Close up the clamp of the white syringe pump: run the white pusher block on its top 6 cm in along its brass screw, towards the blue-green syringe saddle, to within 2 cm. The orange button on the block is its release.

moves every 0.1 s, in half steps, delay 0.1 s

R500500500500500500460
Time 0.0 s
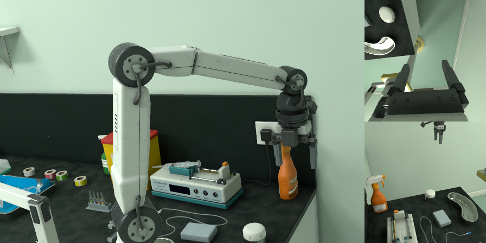C518 R546618499500600500588500452068

R495500514500500500460
R489500539501498499460
R481502567503498500464
R473504590504498498500
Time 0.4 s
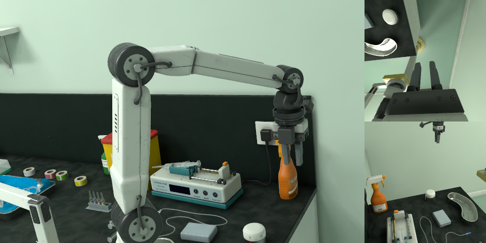C518 R544618504501600501588500452007

R469506603504496498500
R470508606504496498500
R470512606504496498500
R468514604504496498500
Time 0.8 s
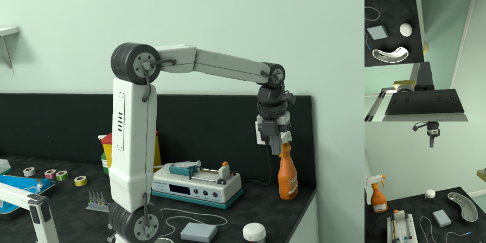C518 R538620526502600503589500454000

R468516604504496498500
R468518604504496498500
R468520604504496498500
R471522604506496497500
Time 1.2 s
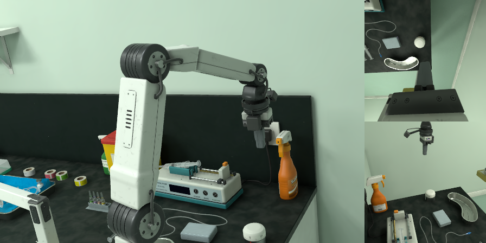C518 R531623548503600506590500457000

R469524603507496498500
R469526603506496500500
R469528603504496498500
R471532601504496498500
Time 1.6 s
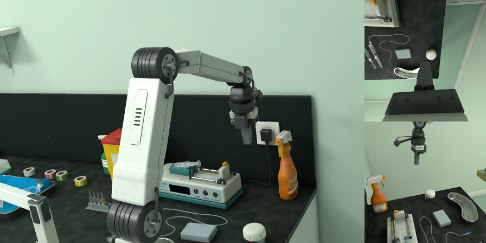C518 R526628567504600509591500459000

R469534600504496498500
R471538599504496498500
R471540599504496498500
R472544597504496498500
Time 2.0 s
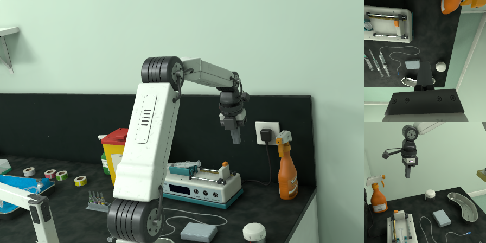C518 R519636590505599512593500462000

R472546591504496498500
R474548583504496498500
R480544569504498498500
R485538554504498498500
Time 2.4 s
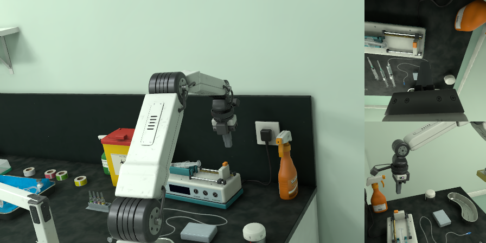C518 R513646609505599514594500465000

R489528539
R494520524503498500500
R496512513
R497506506
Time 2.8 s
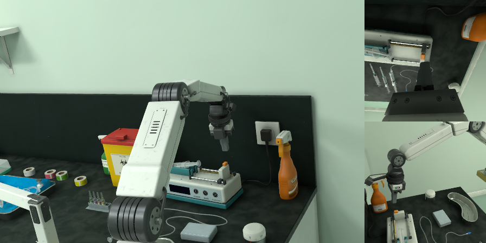C518 R511651616506598516594500466000

hold
hold
R500502500
R497520506
R493538510
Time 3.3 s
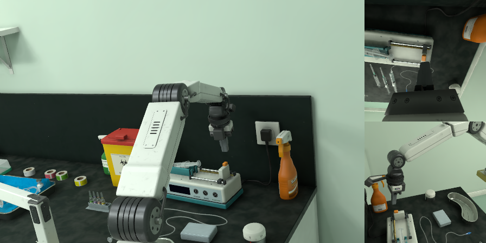C518 R511652617506598516594500466000

R493546510
R497546506
R499544501
R500538497
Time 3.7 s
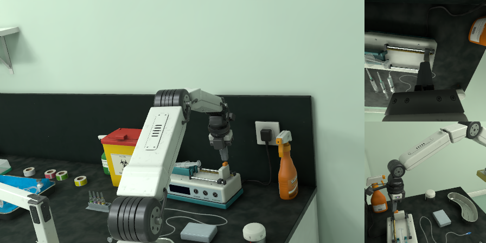C518 R510660618506598516594500466000

R498532496
R497534497
R492532500
R483532506
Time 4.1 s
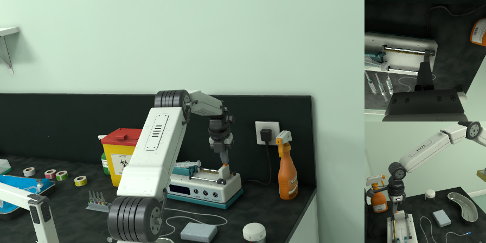C518 R510663618506598518594500466000

R471532514
R462532520
R456532524
R456530524
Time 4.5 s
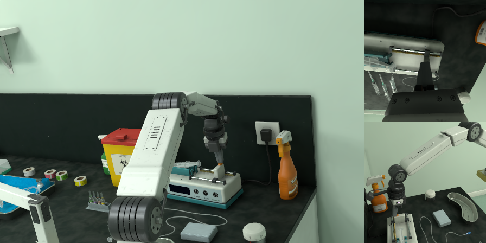C518 R506663621506598517594500466000

R460530523
R467532518
R476530511
R485528505
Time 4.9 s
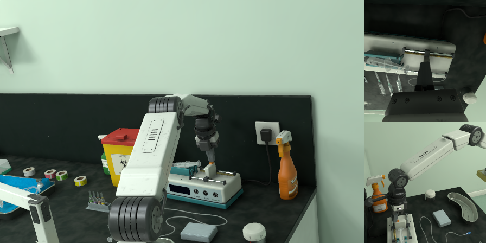C518 R499663626506598517594500466000

R492510500
R496486499
R497466497
R499448499
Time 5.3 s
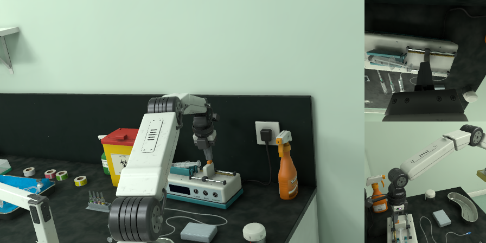C518 R497661626506599516594500466000

R500458500
hold
hold
hold
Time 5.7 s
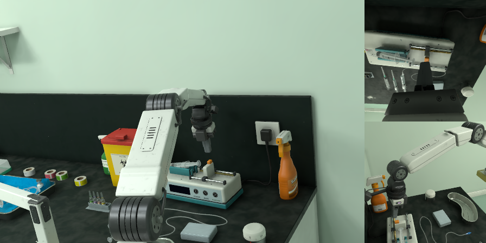C518 R497654626506598516594500466000

R500472494500500500540
R497444486500500500540
R492426468500500500540
R487426449500500500540
R482432431500500500540
